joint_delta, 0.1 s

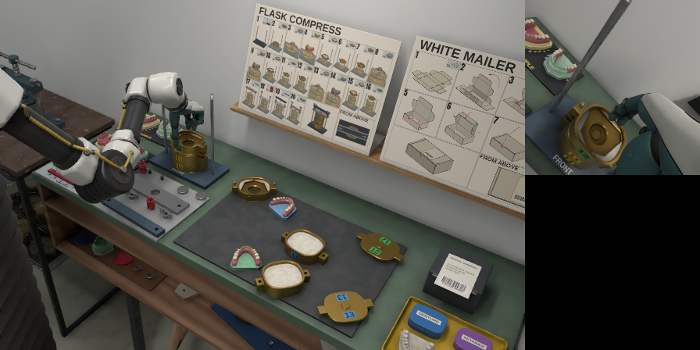R joints 13 32 90 21 -68 18, 507 -455 141, 0 0 -100, 95 -30 0, 78, tips 15 0 125, 23 92 126, 6 94 126, -10 41 66, -21 39 60. Torso joints 452. Base. Camera -743 -699 934, 80 1 -59, 5 -100 5

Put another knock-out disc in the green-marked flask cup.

R348634620635568509483t500510500i500490500m500489500l500500500 B500500500
